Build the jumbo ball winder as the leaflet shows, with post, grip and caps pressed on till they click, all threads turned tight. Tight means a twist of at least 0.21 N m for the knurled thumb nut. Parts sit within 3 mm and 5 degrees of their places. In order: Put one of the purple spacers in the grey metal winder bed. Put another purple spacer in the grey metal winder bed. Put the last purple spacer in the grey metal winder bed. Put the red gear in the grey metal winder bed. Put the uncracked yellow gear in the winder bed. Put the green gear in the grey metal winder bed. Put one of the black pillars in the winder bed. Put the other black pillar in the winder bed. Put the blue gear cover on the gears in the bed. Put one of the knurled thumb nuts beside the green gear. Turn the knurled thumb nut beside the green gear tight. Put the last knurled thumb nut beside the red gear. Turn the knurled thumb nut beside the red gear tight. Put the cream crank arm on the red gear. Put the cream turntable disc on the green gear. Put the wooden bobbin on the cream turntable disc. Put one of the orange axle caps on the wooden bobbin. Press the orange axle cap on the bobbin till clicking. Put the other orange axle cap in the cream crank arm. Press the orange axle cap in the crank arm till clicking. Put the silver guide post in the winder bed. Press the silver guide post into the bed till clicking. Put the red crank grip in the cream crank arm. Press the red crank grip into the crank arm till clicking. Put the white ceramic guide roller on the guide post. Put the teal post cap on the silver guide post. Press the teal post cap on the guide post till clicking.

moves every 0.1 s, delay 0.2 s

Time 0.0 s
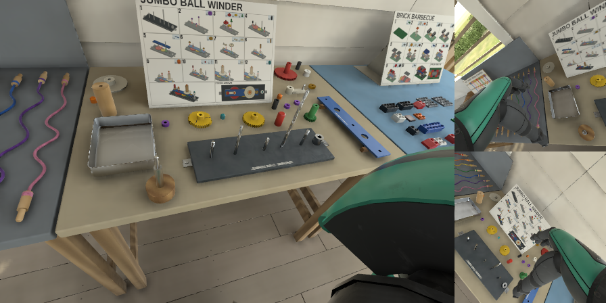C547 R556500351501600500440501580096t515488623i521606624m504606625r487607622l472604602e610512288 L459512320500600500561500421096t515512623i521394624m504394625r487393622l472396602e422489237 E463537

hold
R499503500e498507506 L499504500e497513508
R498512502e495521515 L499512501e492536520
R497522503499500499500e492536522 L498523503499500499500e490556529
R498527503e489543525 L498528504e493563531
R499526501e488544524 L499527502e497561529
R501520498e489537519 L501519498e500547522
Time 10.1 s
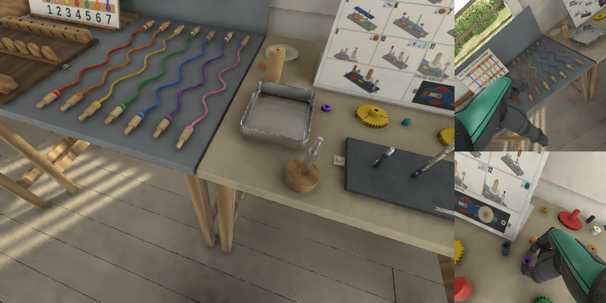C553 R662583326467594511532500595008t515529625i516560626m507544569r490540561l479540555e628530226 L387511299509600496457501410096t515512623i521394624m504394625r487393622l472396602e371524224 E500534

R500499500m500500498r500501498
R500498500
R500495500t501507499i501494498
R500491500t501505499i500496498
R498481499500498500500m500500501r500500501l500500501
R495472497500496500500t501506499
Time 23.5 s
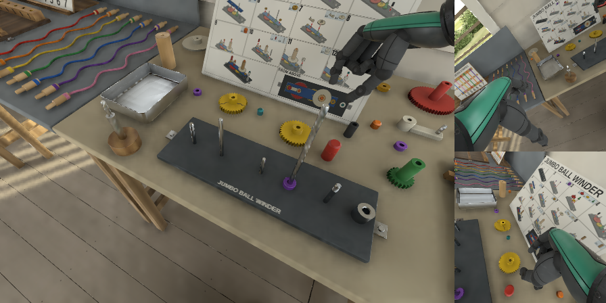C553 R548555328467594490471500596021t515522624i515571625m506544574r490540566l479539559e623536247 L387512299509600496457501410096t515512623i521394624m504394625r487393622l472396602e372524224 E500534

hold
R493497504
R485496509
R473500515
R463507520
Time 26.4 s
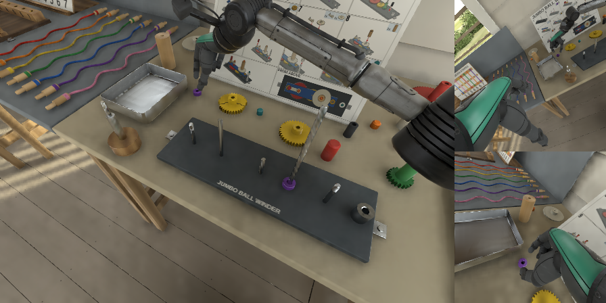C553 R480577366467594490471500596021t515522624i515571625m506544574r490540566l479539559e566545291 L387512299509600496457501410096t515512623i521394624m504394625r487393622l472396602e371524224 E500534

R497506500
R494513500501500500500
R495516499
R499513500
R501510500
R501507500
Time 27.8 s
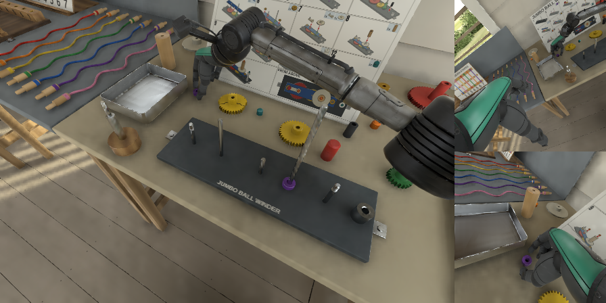C553 R479584367467594491471500596021t515521624i515571625m506544574r490540566l479539560e564549290 L387512299509600496457501410096t515512623i521394624m504394625r487393622l472396602e371524224 E500534

Rt500503500i500496500
Rt500503500i500496500
Rt499503500i500496500
Rt499503500i500496500
Rt500503500i501496500
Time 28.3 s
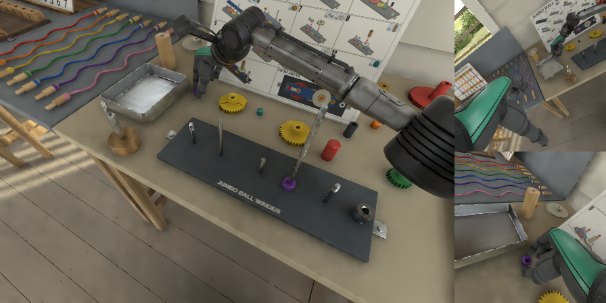C553 R478584367467594491471499596012t515527624i515565625m506544574r490540566l479539560e564549290 L387512299509600496457501410096t515512623i521394624m504394625r487393622l472396602e371524224 E500534

Rt500501500i500497500
Rt501503499i501496499m500500499r500500499
Rt501506499i501494498m500500497r500500497l501500497
hold
Rt501508498i501494498m500500497r500500497
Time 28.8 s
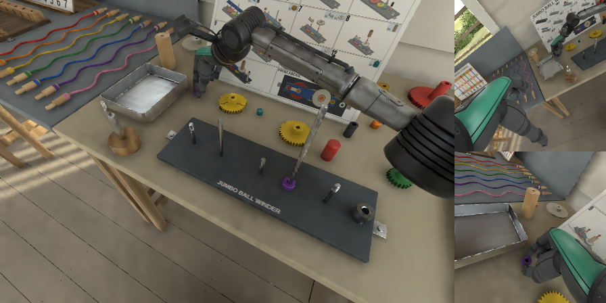C553 R478584367467594491471499596009t515529624i515562626m506544574r490540566l479539559e564549290 L387512299509600496457501410096t515512623i521394624m504394625r487393622l472396602e371524224 E500534

Rm500500497r500500497l500500498
Rm500500497r500500497l500500498
Ri500493498m500500497r500500497l500500498
Rm500500497r500501497l501501498
R500499499
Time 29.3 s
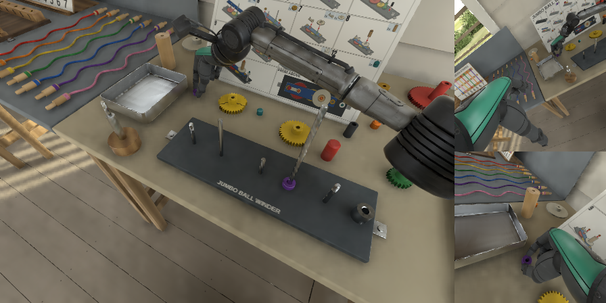C553 R479584367467594491471499596007t515530624i516562625m506544569r490540561l479539555e564549290 L387512299509600496457501410096t515512623i521394624m504394625r487393622l472396602e371524224 E500534

R500498500t501506499m500500497l500501498
R500496500
R500493500r500501499l500501499
R501488495500498500500
R504482487500495500500
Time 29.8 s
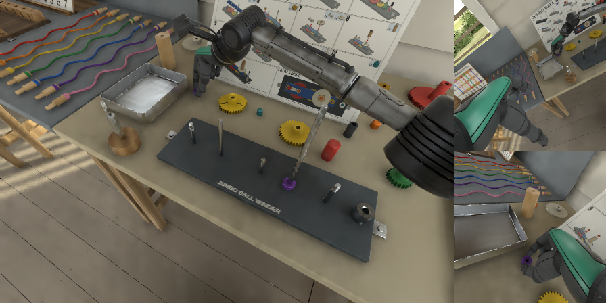C553 R479583367467594491471499596008t515530624i515561625m507544565r490540559l479540553e564548290 L387512299509600496457501410096t515512623i521394624m504394625r487393622l472396602e371524224 E500534

R507477477500491500500t501507498m500501500r499501499
R510477468499486500500
R511477463499483500500e527496494
R512479461499482500500e527496493
R512478460500482500500e525496493
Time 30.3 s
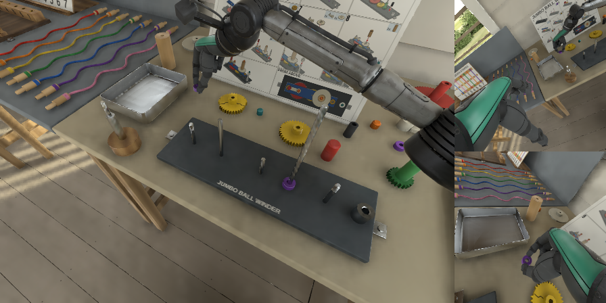C553 R481574358468594487461499592008t515530624i515561625m507545564r490542557l479541552e571547289 L387512299509600496457501410096t515512623i521394624m504394625r487393622l472396602e371524224 E500534

R512479460499481500500
R512479460499481500500
R512479460499481500500
R512479459499481500500
R511479460499482500500
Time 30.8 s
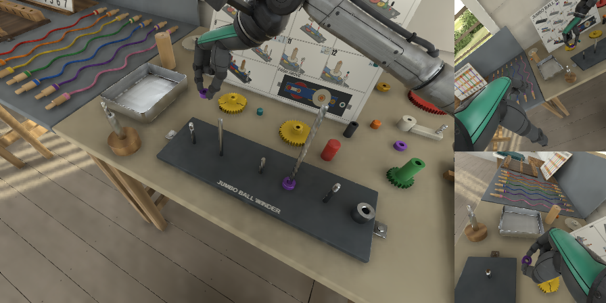C553 R488564338474594479434499575008t515530624i515561625m507545565r490542557l479541552e583545286 L387512299509600496457501410096t515512623i521394624m504394625r487393622l472396602e371524224 E500534

R510481462499483500500
R510484465499484500500
R508491472499488500500e509497496
R505498481499493500500
R503502489
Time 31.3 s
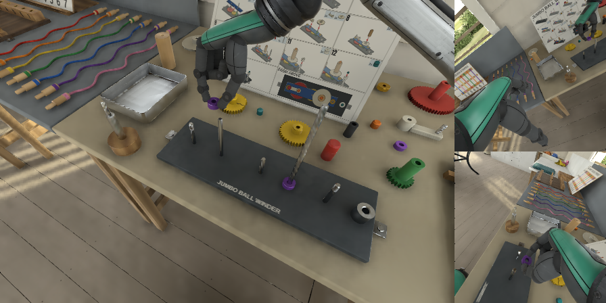C553 R494555319482594472415499553008t515530624i515561625m507545565r490542557l479541552e590545283 L387512299509600496457501410096t515512623i521394624m504394625r487393622l472396602e371524224 E500534

R501501495499499500500
hold
hold
R500500500
hold
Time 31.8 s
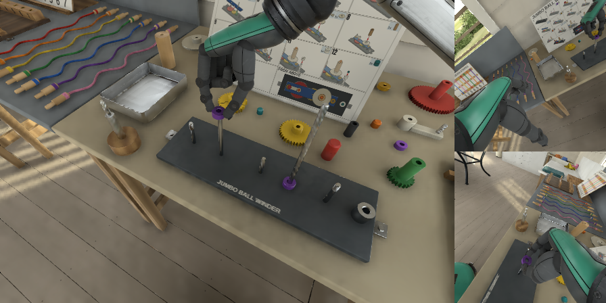C553 R496554313484594471412500548008t515530624i515561625m507545565r490542557l479541552e593544281 L387512299509600496457501410096t515512623i521394624m504394625r487393622l472396602e371524224 E500534

R501502501
R502505501499500500500
R502506501
R501504500
R500503500
R500503500
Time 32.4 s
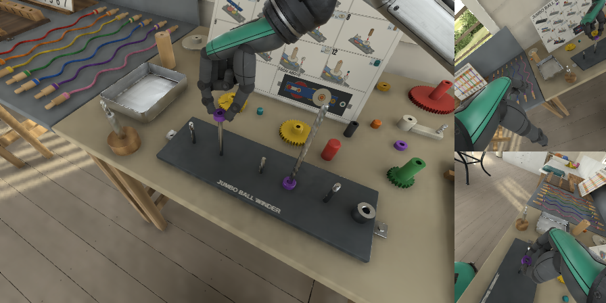C553 R496556314484594469412500547008t515530624i515561625m507545565r490542557l479541552e593545281 L387512299509600496457501410096t515512623i521394624m504394625r487393622l472396602e371524224 E500534

R500503500
R500503500
hold
hold
hold
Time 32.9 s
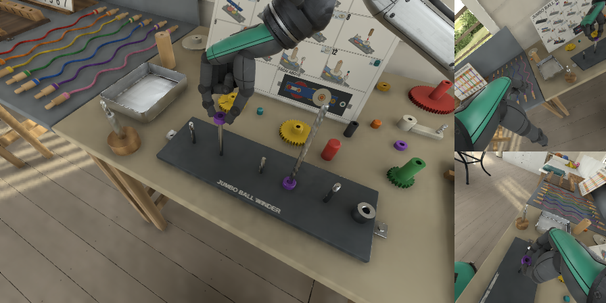C553 R496557314484594469412500547008t515530624i515561625m507545565r490542557l479541552e593546281 L387512299509600496457501410096t515512623i521394624m504394625r487393622l472396602e371524224 E500534

R501505500
R501512500
R500521499
R500526500
R500528500
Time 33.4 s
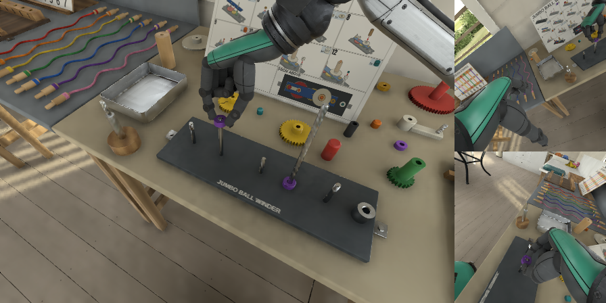C553 R496560314484594469412500547008t516530624i515561625m507545565r490542557l479541552e594547280 L387512299509600496457501410096t515512623i521394624m504394625r487393622l472396602e371524224 E500534

R500528500
R500526500
R500523500
R500519500
R501515500t499507498
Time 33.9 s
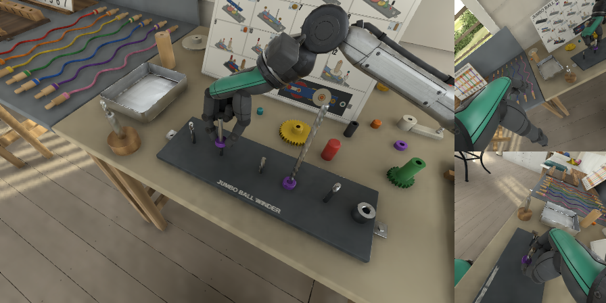C553 R496573314484594469412500547008t516530624i515561625m507545565r490542557l479541552e595553277 L387512299509600496457501410096t515512623i521394624m504394625r487393622l472396602e371524224 E500534

R501511500
R500507500
R500504500
hold
hold
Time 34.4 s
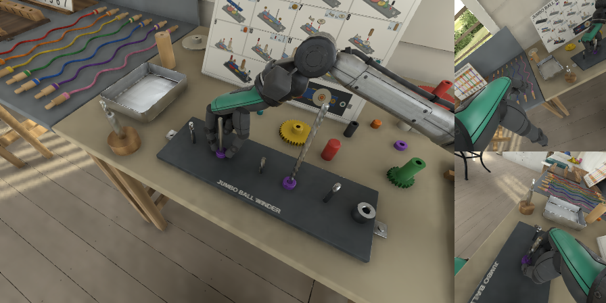C553 R496580314484594469412500547008t515530624i515561625m507545565r490542557l479541552e595556275 L387512299509600496457501410096t515512623i521394624m504394625r487393622l472396602e371524224 E500534

Rt500503499i500497499
Rt500499500i500499500
Ri500501500
Rt500498500i500502500
Rt500498500i500502500
Rt500497500i500503500
Rt500493500i500508500m500500502r500499502l500499502
Rt499492501i499509500m500501504r500499504l501498503
Rt499492501i499509500m500499506l501498503
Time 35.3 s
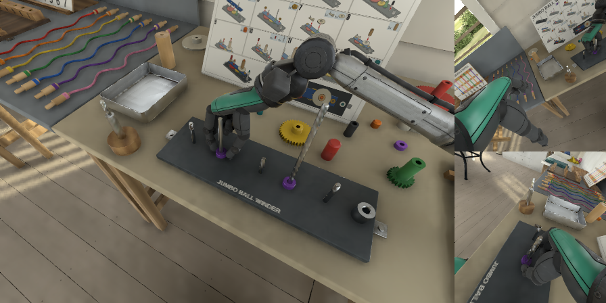C553 R496581314484594469412500548012t515527624i516564625m507545565r490542557l479541552e595556275 L387512299509600496457501410096t515512623i521394624m504394625r487393622l472396602e371524224 E500534

Rt499494501m500499507l501498503
R504498506i500500501r500500502l500499503
R511495519i500497500r500500502l500500502e499493503
R521487526501500500500t500505500i501497500r500500504l500501503
R531477522502500499500t500503500i500499500m499500501r500500502l500500502
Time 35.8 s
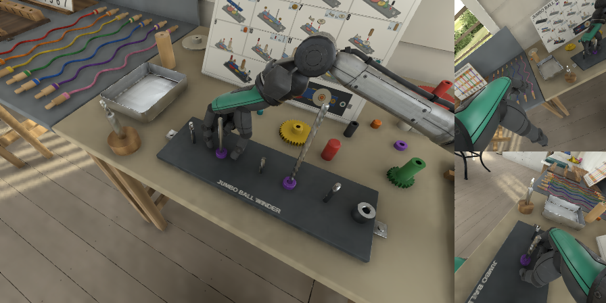C553 R497580316484594469412501548025t515519625i515574626m507544573r490541562l479538557e595556276 L387512299509600496457501410096t515512623i521394624m504394625r487393622l472396602e371524224 E500534

R541475513502500499500r500500502
R550480505502500499500
R555487501502500499500
R557490499502500498500
R557490498502499498500e527488474
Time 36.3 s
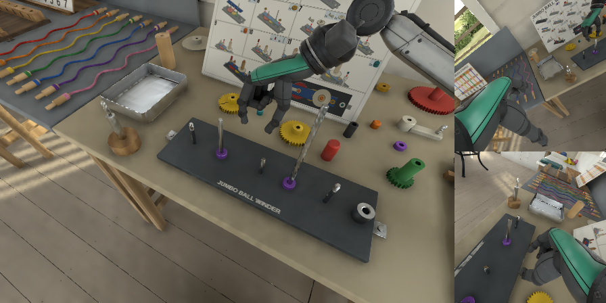C553 R516571324485595472412500548021t515522625i515572626m506544574r490541565l478539559e601551273 L387512299509600496457501410096t515512623i521394624m504394625r487393622l472396602e371524224 E500534

R558490498e525486474
R558490499502500499500
R558491499502500499500
R557491498
R557491498501500498500
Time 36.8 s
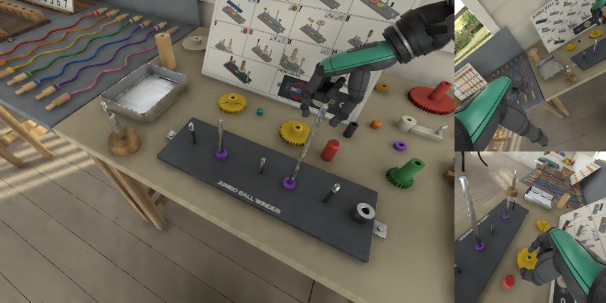C553 R545567324487596476412500547021t515522625i515572626m506544574r490541565l478539559e615545260 L387512299509600496457501410096t515512623i521394624m504394625r487393622l472396602e371524224 E500534

R557491498501500498500
R558491499502500498500
R557496499
R555504498502500498500
R545517498
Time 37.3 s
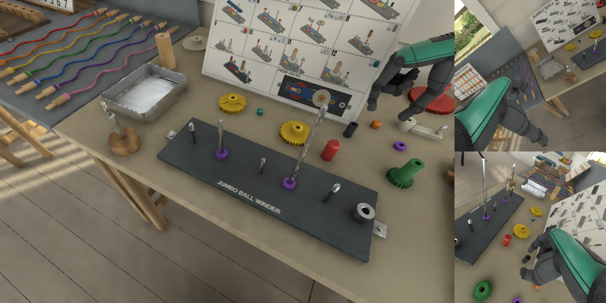C553 R574562324489597479412500547021t515522625i515572626m506544574r490541565l478539559e622540249 L387512299509600496457501410096t515512623i521394624m504394625r487393622l472396602e371524224 E500534

R530529499502499499500e505496488
R515534500501499499500e503499492
R506528500501500499500e502501493
R501519500
hold
